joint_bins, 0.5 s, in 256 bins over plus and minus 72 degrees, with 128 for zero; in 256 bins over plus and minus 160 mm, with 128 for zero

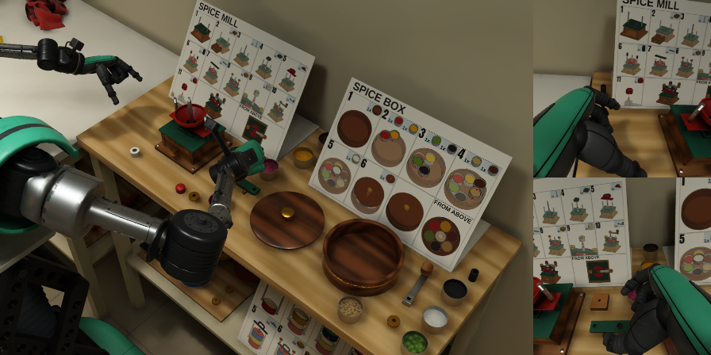R joints 61 67 -88 103 39 -17 95, 523 -196 125, 16 66 -73, 97 -24 0, 39, tips 15 10 124, 15 84 125, 6 43 74, -10 40 66, -22 39 59. L joints 40 67 -65 104 48 -20 79, 518 204 126, 17 -66 -73, -97 -24 -1, 65, tips 15 7 125, 15 -101 125, 6 -43 74, -10 -40 66, -21 -39 59. Torso joints 414. Base. Camera -270 -996 1231, 52 46 -72, 66 -75 0

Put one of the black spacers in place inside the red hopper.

128 128 128 127 129 128 127 104 128 128 128 128 128 128 128 128 128 128 128 128 128 128 128 126 119 133 117 119 125 135 142 128 121 128 128 137 128 128 128 128 128 128 128 128 128 128 128 128 128 128
